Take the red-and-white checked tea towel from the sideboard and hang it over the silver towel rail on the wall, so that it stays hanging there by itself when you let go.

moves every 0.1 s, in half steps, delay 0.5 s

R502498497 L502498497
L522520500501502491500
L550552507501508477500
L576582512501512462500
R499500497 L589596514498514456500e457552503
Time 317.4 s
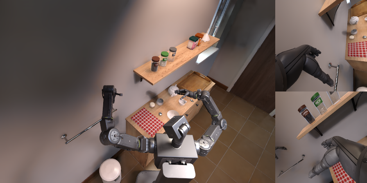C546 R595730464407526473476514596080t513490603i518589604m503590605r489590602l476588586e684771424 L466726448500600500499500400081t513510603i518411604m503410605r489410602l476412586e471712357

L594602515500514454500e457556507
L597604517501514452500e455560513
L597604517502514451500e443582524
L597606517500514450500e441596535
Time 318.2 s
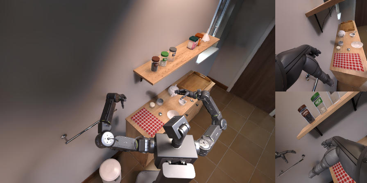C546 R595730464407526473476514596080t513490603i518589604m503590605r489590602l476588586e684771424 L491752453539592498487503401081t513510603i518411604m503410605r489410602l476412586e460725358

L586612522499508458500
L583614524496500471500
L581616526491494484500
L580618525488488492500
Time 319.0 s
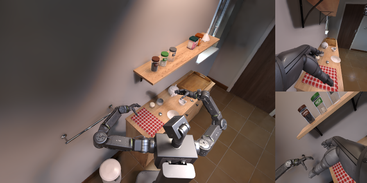C546 R595730464407526473476514596080t513490603i518589604m503590605r489590602l476588586e684771424 L519786461574567491480508402081t513510603i518411604m503410605r489410602l476412586e448757376

L566626535486480503500
L566626535484478502500
L561620531487474506500
L556610528492468509500
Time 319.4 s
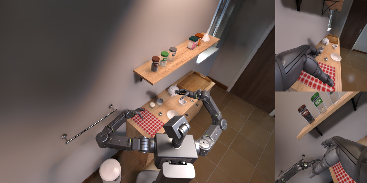C546 R595730464407526473476514596080t513490603i518589604m503590605r489590602l476588586e684771424 L531806466575565492488501401081t513510603i518411604m503410605r489410602l476412586e451781386

L549594521498460513500
L542580516506456516500
L537568513509452518500
L533560512509450518500
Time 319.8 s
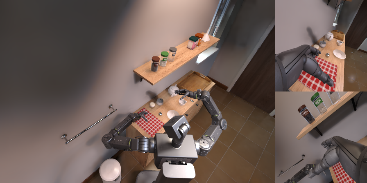C546 R595730464407526473476514596080t513490603i518589604m503590605r489590602l476588586e684771424 L542827472576565495500492400081t513510603i518411604m503410605r489410602l476412586e460800393

L529554510509450518500
L528550509509450518500
L526546508509452518500
L524546507508452520500
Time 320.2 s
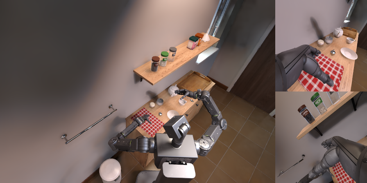C546 R595730464407526473476514596080t513490603i518589604m503590605r489590602l476588586e684771424 L550842476570570511522494403081t513510603i518411604m503410605r489410602l476412586e473817393

L524544507508452520500
L526546505510450521500
L521536504509460516500e587528496
L513522502
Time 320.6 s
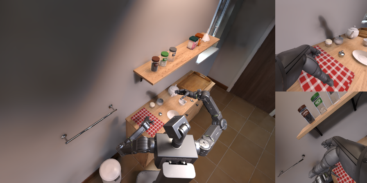C546 R596730464407526473476514596080t513490603i518589604m503590605r489590602l476588586e684771424 L554850479557576532548502412081t513510603i518411604m503410605r489410602l476412586e489830389

hold
hold
hold
hold
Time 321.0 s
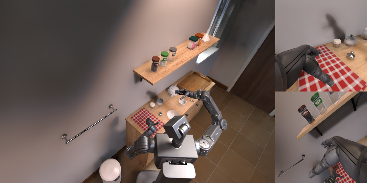C546 R596730464407526473476514596080t513490603i518589604m503590605r489590602l476588586e684771424 L558857481538579549568512428081t513510603i518411604m503410605r489410602l476412586e506838387

hold
hold
L498500496
hold
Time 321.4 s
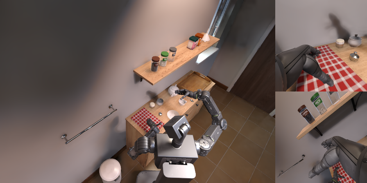C546 R596730464407526473476514596080t513490603i518589604m503590605r489590602l476588586e684771424 L558858481535579551571514431081t513510603i518411604m503410605r489410602l476412586e509838387

L498498496
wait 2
L498502499499500502500
L500516507489500509500
L502532516476502518500t500499500i500501500r500501500e530498530
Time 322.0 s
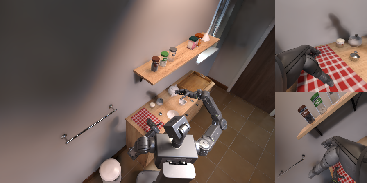C546 R596730464407526473476514596080t513490603i518589604m503590605r489590602l476588586e684771424 L558859481534579551571514431081t513510603i518411604m503410605r489410602l476412586e509838387

L504544522467504524500m500501500
L508550524464504524500l500501500
L507548522466504523500
L505546518469504520500
L502540511478502514500
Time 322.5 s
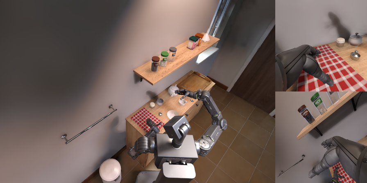C546 R596730464407526473476514596080t513490603i518589604m503590605r489590602l476588586e684771424 L558861482531583547570514430081t513510603i518411604m503410605r489410602l476412586e510838389

L499536504
L499532502
L498530499
L498522499
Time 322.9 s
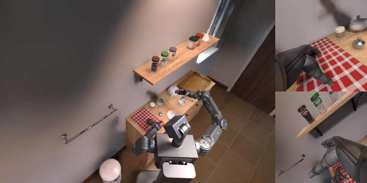C546 R596730465407526473476514596080t513490603i518589604m503590605r489590602l476588586e684771424 L559871486519594527567508426081t513509603i518412604m503411605r490411602l476413586e517837397

hold
hold
hold
hold
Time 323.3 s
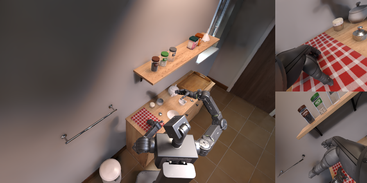C546 R596730464407526473476514596080t513490603i518589604m503590605r489590602l476588586e684771424 L559876486517596524567507426081t513509603i518412604m503411605r490411602l476413586e519836398

Lt499500500
hold
hold
hold
hold
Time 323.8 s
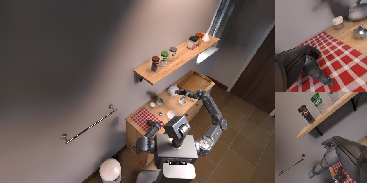C546 R596730464407526473476514596080t513490603i518589604m503590605r489590602l476588586e684771424 L559876486518596524567506426081t513510603i518412604m504411605r490411602l476413586e519836399

Lt499499499r499500500
hold
Lt499497500
Lt499495501
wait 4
Lt498496501
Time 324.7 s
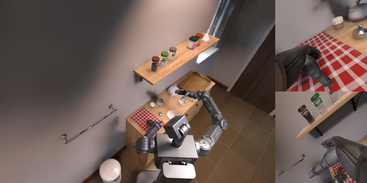C546 R596730464407526473476514596080t513490603i518589604m503590605r489590602l476588586e684771424 L559876486518596523566506426081t513510603i518412604m503411605r489410602l476413586e519836399

hold
Lm499501500
hold
Lm500502501r500501501
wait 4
Lr500502500
Lm500502500
hold
L498508499
L498506499t498493501i500502501m500505500r499504500l500500501
Lr499505500
L497504501t499494503i500505501r500505500l500503502
Lt499490502i500504501m500501500r500507500l500506503
L496504499502500504500t500483502i500507501m500502500
Lt501471501i500511502m500505501r500504500
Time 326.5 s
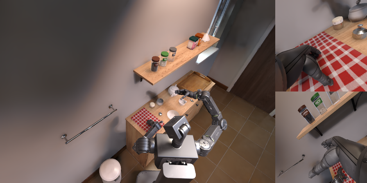C546 R596730464407526473476514596080t513490603i518589604m503590605r489590602l476588586e684771424 L559876486518596523567506426081t513509603i518412604m503412605r490412602l476413586e519836399

Lt501459498i499518502m500509501
L496506499t501456492i499520500m500511500r500502500l500502501
L494506501t501461487i500522495m500517498r500506500l501506503
Lt500483492i500514495m500515498r500512500l501511503
